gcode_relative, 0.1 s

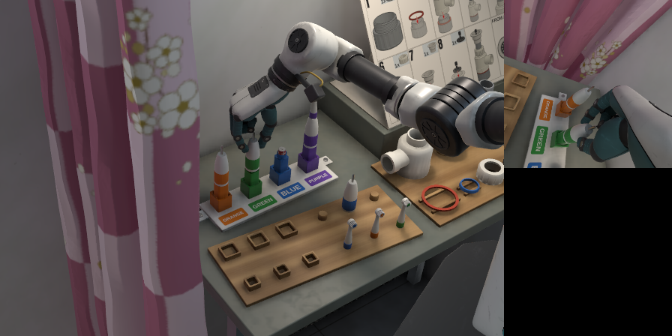R 604 -317 930, -1 -1 -100, 70 72 -2, 8, tips 12 29 125, 19 60 125, 7 45 69, -10 41 63, -21 40 56. Base. Camera -25 711 1930, 39 -64 -66, -84 -55 4

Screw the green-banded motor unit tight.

G91 G1 X0.0 Y0.0 Z0.0 A0.0 B0.0 C0.0 S0.0
